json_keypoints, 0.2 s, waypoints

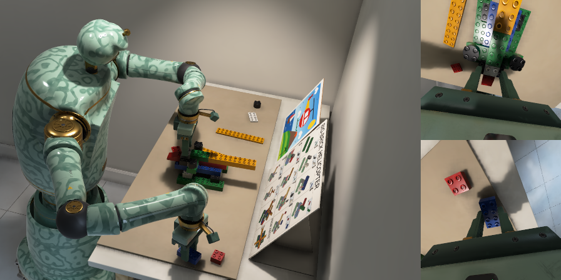R 520 -422 37, 0 0 -100, -46 -89 0, 30. L 467 -51 119, 0 1 -100, -10 -99 -1, 40. Base. Camera 569 -1273 1084, -2 80 -60, 99 7 7
{"right": {"points": [519.2, -421.4, 156.6, 531.4, -399.3, 36.6, 508.1, -444.1, 36.6]}, "left": {"points": [466.7, -51.6, 239.1, 464.2, -81.1, 119.0, 470.3, -20.9, 119.3]}, "base": [0.0, 0.0, 0.000]}

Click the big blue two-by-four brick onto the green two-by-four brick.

{"right": {"points": [519.2, -408.4, 177.6, 524.6, -399.9, 57.6, 515.6, -417.7, 57.6]}, "left": {"points": [474.1, -41.1, 264.9, 471.1, -73.0, 145.0, 477.7, -9.8, 144.9]}}
